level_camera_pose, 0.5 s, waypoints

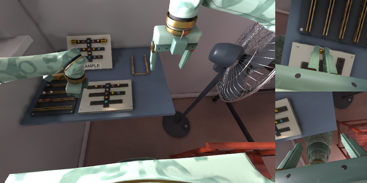R 101 263 282, 0 100 0, 100 0 8, 90. L -284 447 284, -33 94 -1, -8 -1 100, 10. Base. Camera 505, 0 83 55, 100 0 0
R525566321500600500600500508090 L429612321467594499492499600010 B500500500

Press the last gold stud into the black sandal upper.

R525566320500600500600500508090 L452614328467594499493498600000
